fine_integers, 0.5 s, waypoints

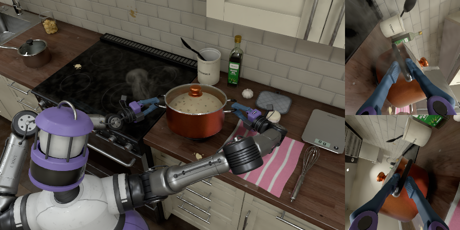R 339 -666 151, 91 40 -10, -6 -10 -99, 12. L 467 -344 154, 40 -91 -10, -3 -12 99, 12. Camera -495 -273 1056, 69 -10 -72, -22 -97 -7
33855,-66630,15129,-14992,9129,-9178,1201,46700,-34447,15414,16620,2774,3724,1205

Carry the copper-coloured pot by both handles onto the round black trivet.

33186,-66825,12757,-14957,8997,-9462,39,46041,-34588,12704,16383,2604,3803,0
